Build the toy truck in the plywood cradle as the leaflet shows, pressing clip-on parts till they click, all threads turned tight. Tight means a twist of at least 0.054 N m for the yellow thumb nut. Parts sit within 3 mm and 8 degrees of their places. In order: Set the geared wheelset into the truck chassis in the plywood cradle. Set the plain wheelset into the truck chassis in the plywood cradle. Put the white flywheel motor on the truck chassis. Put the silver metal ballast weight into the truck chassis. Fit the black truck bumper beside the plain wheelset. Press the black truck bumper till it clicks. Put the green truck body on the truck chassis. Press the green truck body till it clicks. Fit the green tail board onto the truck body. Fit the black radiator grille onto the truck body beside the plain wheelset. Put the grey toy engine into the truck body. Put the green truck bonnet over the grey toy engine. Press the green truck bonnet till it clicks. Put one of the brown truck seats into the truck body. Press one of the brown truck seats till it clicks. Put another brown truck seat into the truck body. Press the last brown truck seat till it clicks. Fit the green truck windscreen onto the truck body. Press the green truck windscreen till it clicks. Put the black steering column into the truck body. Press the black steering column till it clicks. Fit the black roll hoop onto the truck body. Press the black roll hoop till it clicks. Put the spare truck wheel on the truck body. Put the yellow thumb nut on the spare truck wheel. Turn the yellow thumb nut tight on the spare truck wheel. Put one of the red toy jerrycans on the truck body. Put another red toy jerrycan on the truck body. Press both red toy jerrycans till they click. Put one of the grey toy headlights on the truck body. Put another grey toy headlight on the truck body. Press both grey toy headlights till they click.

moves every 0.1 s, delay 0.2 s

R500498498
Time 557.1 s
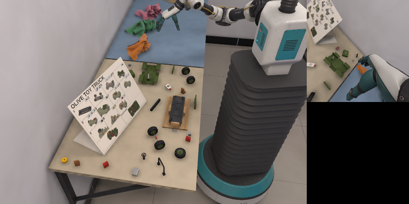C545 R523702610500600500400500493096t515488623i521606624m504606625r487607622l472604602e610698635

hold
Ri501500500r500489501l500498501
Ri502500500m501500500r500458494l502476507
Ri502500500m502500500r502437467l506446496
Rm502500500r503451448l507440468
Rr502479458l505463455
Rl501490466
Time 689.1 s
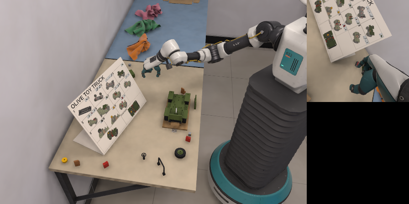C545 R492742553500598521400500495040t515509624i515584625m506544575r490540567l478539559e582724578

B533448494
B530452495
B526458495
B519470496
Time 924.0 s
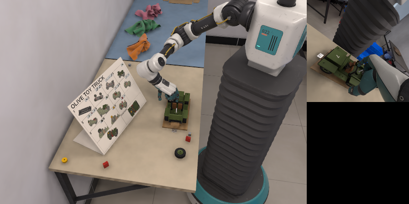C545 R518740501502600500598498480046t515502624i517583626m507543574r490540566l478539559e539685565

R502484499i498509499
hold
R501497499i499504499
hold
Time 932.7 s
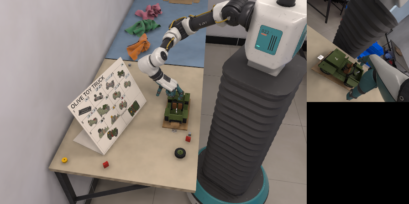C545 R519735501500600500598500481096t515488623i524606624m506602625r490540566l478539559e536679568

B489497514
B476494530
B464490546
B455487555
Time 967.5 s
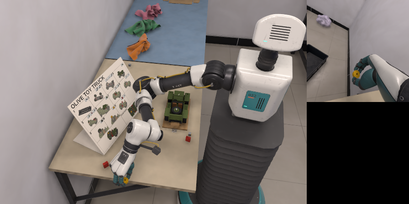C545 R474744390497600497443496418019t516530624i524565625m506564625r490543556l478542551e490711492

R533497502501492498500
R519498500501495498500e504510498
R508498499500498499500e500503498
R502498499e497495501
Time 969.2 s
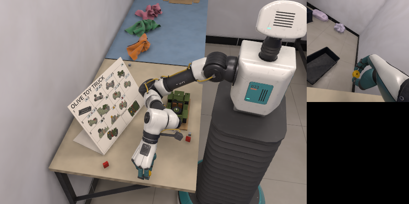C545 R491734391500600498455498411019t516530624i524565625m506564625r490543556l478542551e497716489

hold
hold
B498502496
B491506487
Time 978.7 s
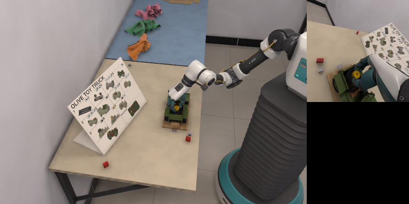C545 R528746491500600501410501457022t515528625i524565626m506565626r490540566l478539559e607739538

R501499500500531500500t502518494i499493497m500492496r500500497l501501497
R501498499500542500500t502519494i499491497m500491496
R501498499500547500500r500500497l501500498
R501498499501547500500r500500497l500500498
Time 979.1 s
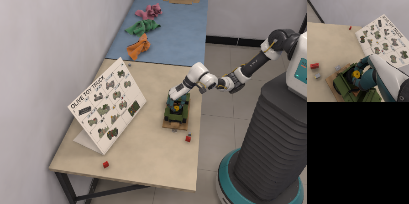C545 R528747491501600500401501484018t515530624i524564625m506563625r490540564l479540557e609741531

R501498499501546500500i498492498l500500498
R501497499501537500500t501509497i499496499m500496498r500500499l500500499
R501497500501522501500t500499500i501500500m500499500r500500502l500500501
Rt500498500i500502500m500502500r500500502
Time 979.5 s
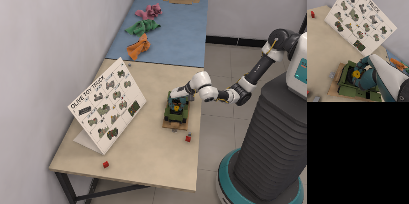C545 R528746491501600499413501550018t515530624i524564625m506564625r490540561l479540555e611741506

R502498500501498500500t500498500i500503500m500503500
R502498500500486500500
R501498500500470500500
R501498500500458500500t501499500m500501500r500500501l501500501
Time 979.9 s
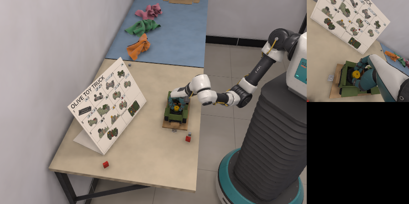C545 R528746491500600500413500549024t514528624i524566625m506567625r490540562l479540556e611741506

R501498500500452500500t501498500m500501500r500500502l500500502
R501498500500452500500i500501500
R501498500500454500500m500501500r500500502l500500502
R502498499499463500500t500504500i499496500m500496500r500500502l500499502
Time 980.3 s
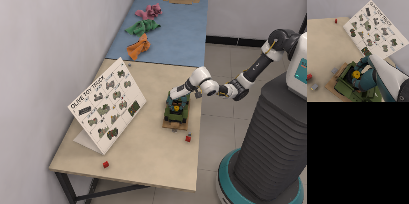C545 R528746491500600501401501490026t515526624i524567625m506568625r491540564l479540558e610742525

R502498499499478500500i499496500
R502498499499493500500m500496500
R502498499499503500500t500501500i500499500m500499500
R501498499499516500500t501509498i500496499m500496498r499500498l501501498
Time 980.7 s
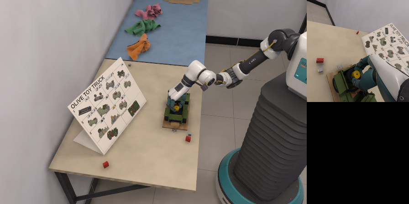C545 R528746491500600501410501456022t515528624i524565625m506565625r491540566l478539560e607739539

R501499500500531500500t502516495i499493498m500493497r500500497
R501498499500542500500t502518494i499492497m500492496r500500497l501500497
R501498499501547500500t501518494i499491497m500491497r500500497l501500498
R501498499501547500500r500500497l500500498
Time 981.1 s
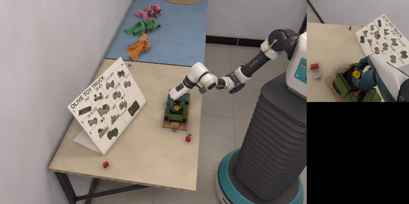C545 R528746491501600500401500483019t516530624i524564625m506564625r490540564l479540558e609741531

R501498499501546500500r500500497l500500498
R501498500501537500500t501509498i499496499m499495498r500500499l500500499
R501498500501522500500t501500500i499500500m500500499r500500502l500500501
Rt501498500i500502500m500502500r500500502
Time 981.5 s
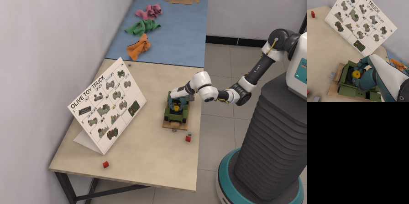C545 R528746491501600500413501550018t515530624i524563625m506564625r490540560l479539555e611741506

R502498500500499500500t500498500i500502500
R502498500500486500500m500501500
R501498500500469501500
R501498500500458501500
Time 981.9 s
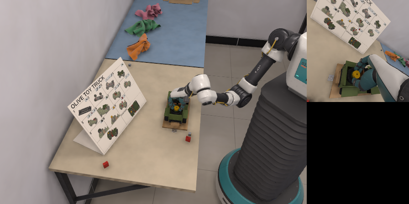C545 R528746491501600500413501549023t515528624i524566625m506566625r490540562l479540556e611741506

R501498500500453500500m500501500
R501498500500453500500l501500501
R501498500500453500500
R502497499499464500500
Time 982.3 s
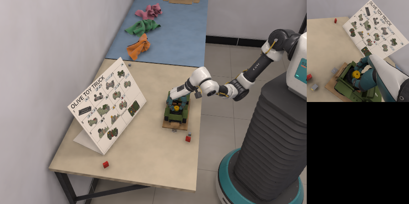C545 R528746491501600501400501498024t515527624i524566625m506566625r490540562l479540556e611743519

R502497499499480500500
hold
hold
Rt500499500i500501500m500501500r500500502l500500501
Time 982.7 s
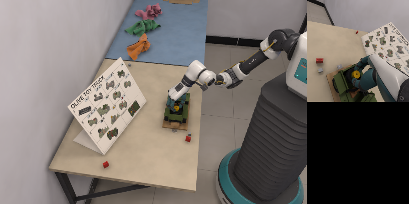C545 R528746491500600501409501458024t515527624i524566625m506567625r490540562l479540557e607739538

Rt500504501i500497501m500496501r500500504l500500503
R501499500499500500500
R500499500t500505500i500496500m500495500
R500499500499502500500t500505498i499499499m500498499
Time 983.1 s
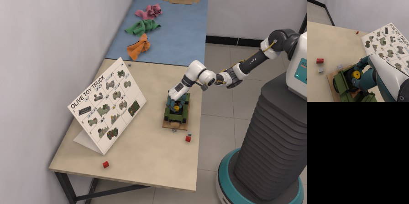C545 R528746491500600501409500458022t515528625i524565626m506565626r491540565l479539559e607739538

R500498500500508500500t501512496i499496498m499495497r500500497l500500498
R501499500500523500500t502520493i498492497m499493496
R501498499500537501500m500492496r500500497l500500497
R501498499501545501500t501519494i499491497m500492497r500500497
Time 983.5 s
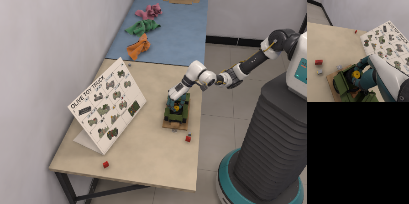C545 R528746491501600500406500465019t516530624i524564625m506564625r491540565l479540559e608739538

R501498499501547500500l501500498
R501498499501547500500r500500497l501501498
R500498499501543500500t500514496i499494499m500494498l500500498
R500497500501530500500t500505499i499498500m500498500r500500501l500500501
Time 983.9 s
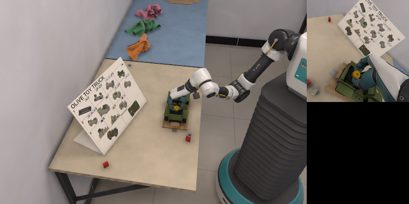C545 R528747491500600499403500525018t515530624i524563625m506563625r491540561l479540556e612743516

R501497500501514500500t501499500i500501500m500501500
R501498500500502501500t501497500i500504500m500503500
R501498500500493501500
R501498500500478500500i500502500
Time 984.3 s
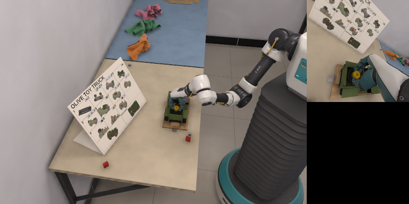C545 R528746491500600500418500557021t515528624i524564625m506565625r491540562l479540556e610741504

R501498500500463500500
R502498501500454500500
R502498500500453500500
R501498500500453500500
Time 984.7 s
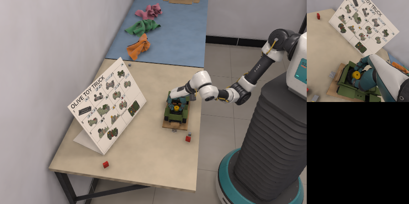C545 R528746491500600500401500516025t516526624i524567625m506567625r491540562l479540556e611743516

R501498499499456500500t499505500i500496500m500495500r499500504l500499503
R502498499499470500500
R502498499499485500500t499500500i500496500
R502498499499498500500t500505498i499499499m500499499
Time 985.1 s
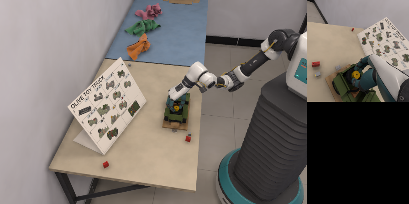C545 R528746491500600500407500464022t516527625i524565625m506564625r490540564l479539558e608740534

R501498499499508500500t501513497i499496499m500496498r500501498l500501498
R501498499500523500500t502520494i498493498m500493497r500500497l501500497
R501498499500537500500t502520494i499492498m500492497r500500497l501500497
R501498499500546500500t502520494i499491497m499490496r500500497l501501498
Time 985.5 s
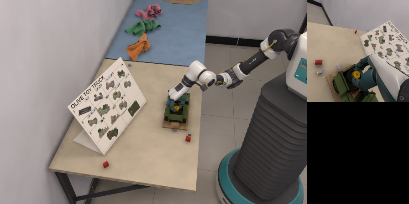C545 R528746491500600499406500465020t515529624i524563625m506564625r490540564l478539558e608739538

R501498499501548500500r500500497l501501498
R501498499501547500500r500500497l500500498
R501498499501543500500t502515495i499494498m500493497l500500499
R501497500501530501500t501505499i499498500m500498500r500500501
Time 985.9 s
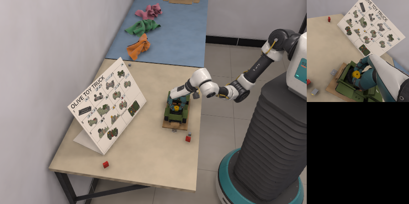C545 R528746491500600499403501525018t515530624i524563625m506563625r490540561l479540555e611743516

R501497500501515501500t500499500i500501500m500501500l500500501
R501498500501502500500t501497500i500503500m500503500
R501498500500493500500t501497500i500503500m500503500
R501498500500478500500m500502500
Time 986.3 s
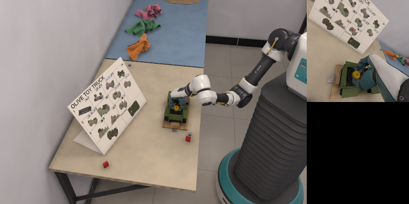C545 R528746491500600500417500556022t514528624i524564625m506565625r490540561l478540555e611741504

R501498500500463500500t500499500m500502500r500500501l501500501
R501498500500454500500i500501500r500500502l500500502
R501498500500452500500i500502500r500501503l501499502
R502498500500453500500m501501500r500500502l500499502
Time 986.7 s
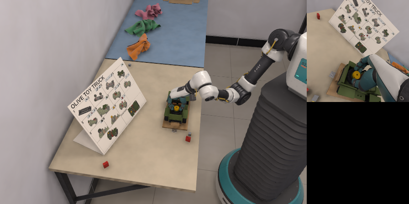C545 R528746491500600500403500524026t515526624i524566625m506567625r490540562l479540556e611742511

R502498500499457500500t500505500i500496500m501495500r500500503l500500503
R502498499499471500500i500496500l500500502
R502498499499486500500t500505500i500496500m500495500
R502498499499499500500t500503499i500499500m500499499
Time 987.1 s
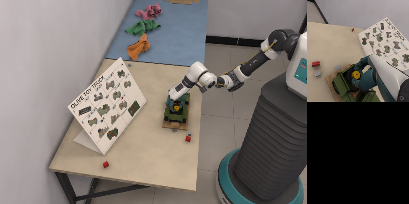C545 R528746491500600501408500461022t515528625i524565625m507564625r490540566l478539559e607739537

R501498499499508500500t501511497i499496499m499496498r500501498l500500498
R501498499500523500500t502518494i498493497m499492496r500500497l501500497
R500498499500537500500t502519493i498492497m499491496r500500497
R501498499500545500500t502519494i499491498m500491497r500500497l501501497
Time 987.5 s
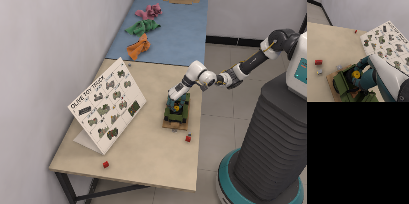C545 R528746491500600500404500471018t515530624i524564625m506563625r490540564l479539558e609741534

R501498499501547500500i499491498r500500497
R501498499501547500500r500500497l500500498
R500498499501544500500t502514496i499494498m500494498l500500499
R501497500501530501500t501505499i500498499m500498499r500500501
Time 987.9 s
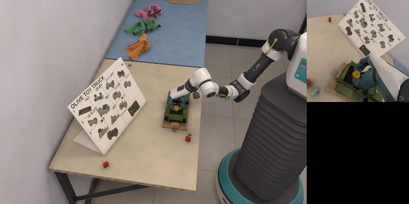C545 R528747491500600499405501532018t514530624i524563625m506563625r490540561l479540555e611743511

R501497500501515501500t500499500i500502500m500501500l500500501
R501498500501502500500t501497500i500504500m500503500
R501498500500493500500m500503500
R501498500500478500500
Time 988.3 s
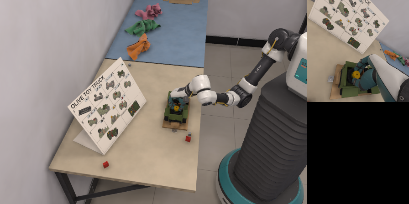C545 R528746491500600500417500556022t514528624i524565625m506565625r490540561l479540555e611741504

R501498500500463500500
R501498500500455500500t500499500m500501500r500500501l501500501
R502498500500452500500
R502498500500453500500r500500501
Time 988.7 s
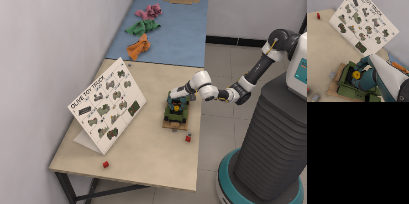C545 R528746491500600500401500516026t515526624i524567625m506567625r490540562l479540556e611743516

R502498500499457500500
R502498499499472500500i500501500r500500502l500500502
R502497499499488500500
Rm500501500r500500502
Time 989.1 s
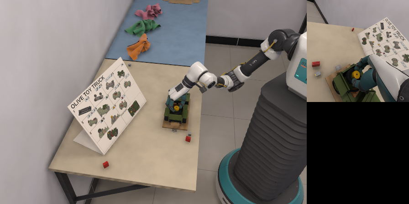C545 R528746491500600501407500464026t515526624i524567625m506567625r491540563l479540556e608740534

Rl500500502
R501499500r500500501
hold
Rt500499500
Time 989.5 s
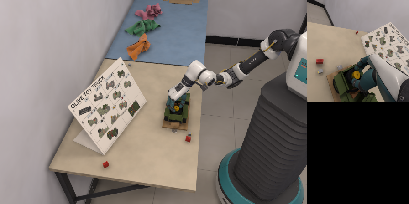C545 R528746491500600500409500459027t515526624i524568625m506568625r491540565l479539559e607739538

R500499500
hold
R501499500
hold
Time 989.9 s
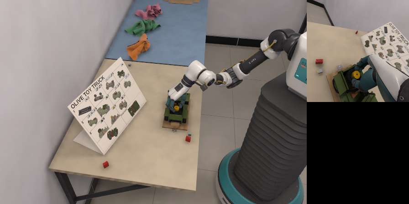C545 R528747491500600500409500459028t515525624i524568625m506568625r491540566l479540560e607739539

hold
R501497499500498501500t500504500i500496500m500495500
hold
R502498499500501500500t500504500i500496500m500495500
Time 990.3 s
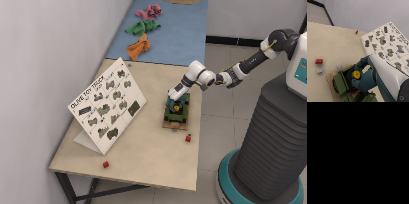C545 R528747491500600500409500459028t515525624i524568625m506568625r491540566l479540560e607739539

R502498500500508500500t500499500m500499500
R501498499500522500500t501505499m500498499l500500499
R501499499500537500500t501513497i499496499m500495498r499500497l500500498
R502499499500546500500t502518495i499493498m500493497l500500497
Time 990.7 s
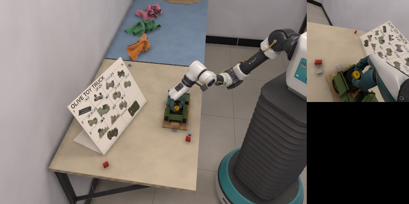C545 R528746491500600500405500470021t515528624i524564625m506564625r491540566l479540559e609741534

R502498499501548500500t502519494i499492497m500493497r500500497
R501498499501547500500r500500497l501501498
R500498499501543500500t502514496i499493498
R501498499501529500500t501505499i499498500m500497499r500500501l500500501
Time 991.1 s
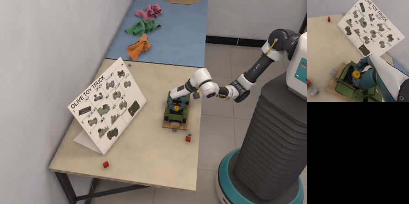C545 R528747491500600499403500526018t515530624i524563625m506563625r490540562l479540557e612743516

R501498499501514500500t500499500i500502500m500501500
R501498500501502500500t500497500i500504500m500503500
R501498500500493500500m500503500
R501498500500477500500
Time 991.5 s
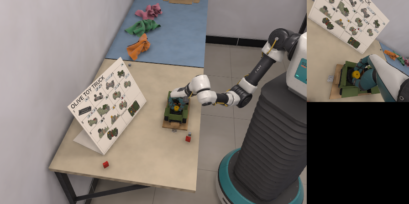C545 R528747491500600500418500557021t514528624i524564625m506564625r490540563l478540557e611741504

R501498500500463500500m500502500
R501498501500454501500t501499500r500500502l500499501
R501498501499453501500
R502498500499453500500
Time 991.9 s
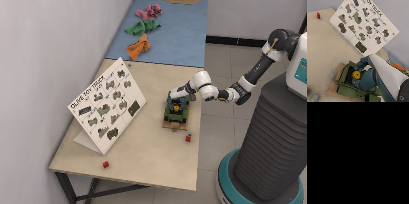C545 R528747491500600500403500524026t514527624i524567625m506567625r490540563l478540557e611742511

R502498499500456500500t500504500i500496500m500496500r500500502l501500502
R502497499500470500500
R502497499499486500500t500504500i500496500m500496500
R502498499499499500500i499500500m499500500
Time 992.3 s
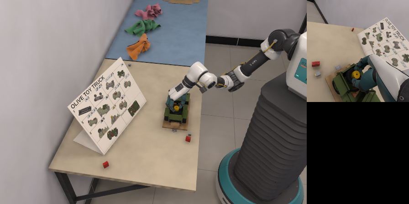C545 R528746491500600501408500460022t515528624i524565625m506565625r490540566l479539560e608739537

R501498499499507500500t501510498i499496499m500497499r500501498l500500498
R501498499500523500500t502517495i498493498m500493497r500500497
R501498499500537500500t502518494i499491497m500492497r500500497l501500497
R501499499500546500500t502519494i499490497m500491497r500500497
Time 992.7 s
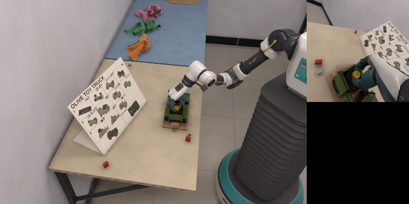C545 R528746491500600500405500470019t515530624i524564625m506563625r490540564l479539558e609741534

R500498499501548500500r500500497l501501497
R500498499501546500500r500500497
R501498499501542500500t501515496i498493499m499494498l500500499
R501498499501529501500t501505499i499498500m500498499r500500501l500499501
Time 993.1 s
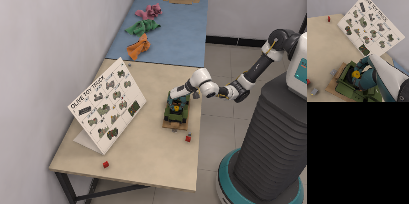C545 R528746491500600500403501526018t515530624i524563625m507563625r490540561l479540555e611743516

R501498499501515501500t500499500i500501500m500501500
R501498500500503500500t501497500i501503500m500503500
R501498500500494500500m500503500
R501498500500478500500i500502500
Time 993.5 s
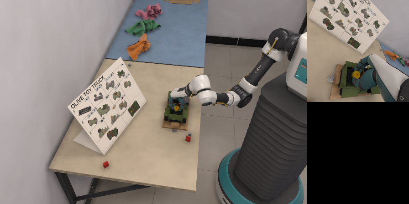C545 R528746491500600500417500556022t514528624i524565625m506565625r491540562l479539556e611741504

R501498500500463500500t500499500
R502498501500454500500m500501500r500500502l500500502
R502498501500452500500t500499500i500501500m500501500
R502498500500453501500
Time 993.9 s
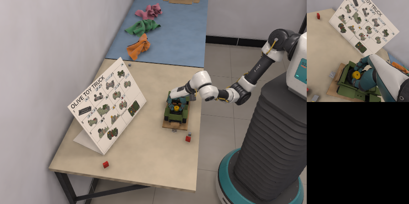C545 R528746491500600500403500524025t515526624i524566625m506567625r491540562l479539556e611742511

R501498499499457501500t500505500i499495500m500496500r499500503l500500502
R502498499499470500500
R502498499499486500500t500501500m500496500
R501498499500499500500t500504499i500498499m500499500
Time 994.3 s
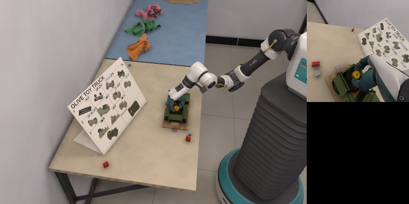C545 R528747491499600500407500463023t515527625i524565626m506565625r490540565l479539559e609741534

R501498499500508500500t501512497i499494498m500496498r500501498l500501498
R501498499500523500500t502520494i499491497m500493497r500500497l501500497
R501498500500537500500t502520494i499491497l501501497
R501498499500546500500t503520494i498490497m499492497r500500497l501501498
